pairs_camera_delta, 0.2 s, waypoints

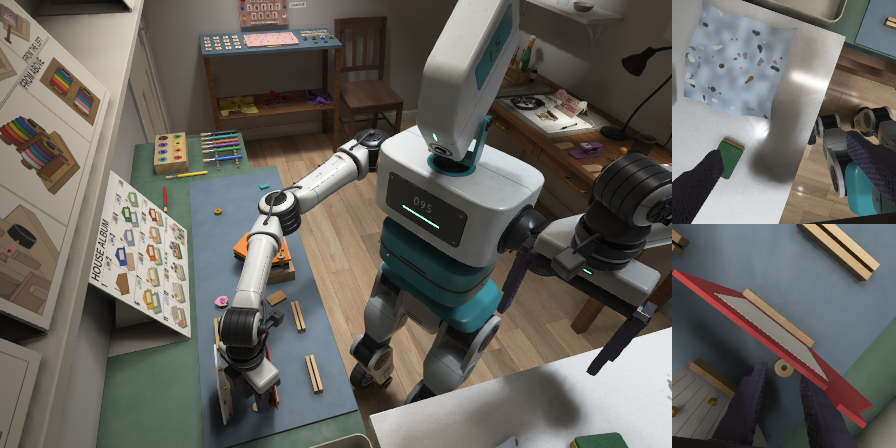R -170 373 881, -3 75 66, 73 47 -51, 35. L 311 159 607, -3 76 65, -68 -49 54, 128. Base. Camera 912, 3 -76 -65

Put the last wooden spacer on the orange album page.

R: position x=+0 y=+17 z=+14 | L: position x=+1 y=+0 z=+0 | base forward=+0 left=+0 turn_left=+0.0
